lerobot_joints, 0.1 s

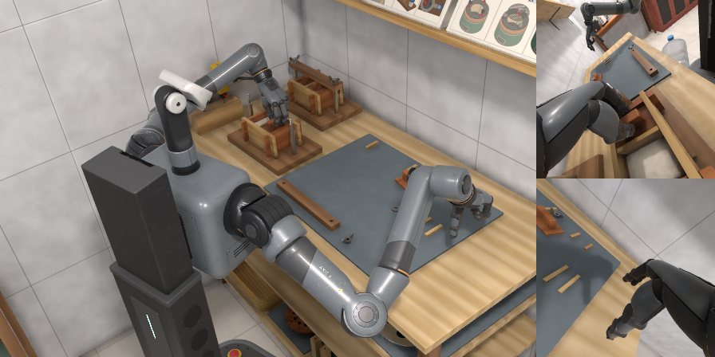R joints -9 57 30 119 55 -86 18, 465 -522 120, 0 0 -100, 98 -20 0, 90, tips 16 -8 123, 28 97 126, 6 101 125, -13 41 67. L joints 59 51 -31 78 106 -99 -66, 605 209 122, -1 -2 -100, 23 97 -2, 13, tips 16 -31 123, 25 -59 125, 6 -60 124, -14 -43 56. Torso joints 541. Base. Camera -652 -950 1163, 57 56 -60, 63 -77 -12
{"right_j1.pos": -9.5, "right_j2.pos": 57.1, "right_j3.pos": 30.4, "right_j4.pos": 119.2, "right_j5.pos": 55.5, "right_j6.pos": -85.5, "right_j7.pos": 17.5, "right_grip.pos": 94, "right_thumb_x.pos": 16.3, "right_thumb_y.pos": -8.1, "right_thumb_z.pos": 123.0, "right_index_x.pos": 28.1, "right_index_y.pos": 96.6, "right_index_z.pos": 126.3, "right_middle_x.pos": 5.6, "right_middle_y.pos": 101.0, "right_middle_z.pos": 124.7, "right_ring_x.pos": -13.1, "right_ring_y.pos": 40.5, "right_ring_z.pos": 66.8, "left_j1.pos": 58.5, "left_j2.pos": 51.2, "left_j3.pos": -30.9, "left_j4.pos": 77.5, "left_j5.pos": 106.4, "left_j6.pos": -98.6, "left_j7.pos": -65.9, "left_grip.pos": 13, "left_thumb_x.pos": 16.3, "left_thumb_y.pos": -30.7, "left_thumb_z.pos": 123.4, "left_index_x.pos": 24.6, "left_index_y.pos": -59.4, "left_index_z.pos": 124.9, "left_middle_x.pos": 5.6, "left_middle_y.pos": -60.2, "left_middle_z.pos": 124.2, "left_ring_x.pos": -13.5, "left_ring_y.pos": -42.6, "left_ring_z.pos": 56.5, "t1.pos": 541.4, "forward.pos": 0.0, "left.pos": 0.0, "turn_left.pos": 0.0}

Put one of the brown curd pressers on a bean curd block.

{"right_j1.pos": -9.5, "right_j2.pos": 57.2, "right_j3.pos": 30.4, "right_j4.pos": 119.2, "right_j5.pos": 55.5, "right_j6.pos": -85.6, "right_j7.pos": 17.5, "right_grip.pos": 94, "right_thumb_x.pos": 16.3, "right_thumb_y.pos": -8.0, "right_thumb_z.pos": 123.0, "right_index_x.pos": 28.5, "right_index_y.pos": 101.4, "right_index_z.pos": 124.9, "right_middle_x.pos": 5.6, "right_middle_y.pos": 101.0, "right_middle_z.pos": 124.6, "right_ring_x.pos": -13.2, "right_ring_y.pos": 40.3, "right_ring_z.pos": 66.4, "left_j1.pos": 58.5, "left_j2.pos": 51.1, "left_j3.pos": -31.0, "left_j4.pos": 77.5, "left_j5.pos": 106.3, "left_j6.pos": -98.6, "left_j7.pos": -65.9, "left_grip.pos": 13, "left_thumb_x.pos": 16.4, "left_thumb_y.pos": -29.5, "left_thumb_z.pos": 123.4, "left_index_x.pos": 24.6, "left_index_y.pos": -60.5, "left_index_z.pos": 124.9, "left_middle_x.pos": 5.6, "left_middle_y.pos": -61.3, "left_middle_z.pos": 124.3, "left_ring_x.pos": -13.3, "left_ring_y.pos": -41.8, "left_ring_z.pos": 57.2, "t1.pos": 541.4, "forward.pos": 0.0, "left.pos": 0.0, "turn_left.pos": 0.0}
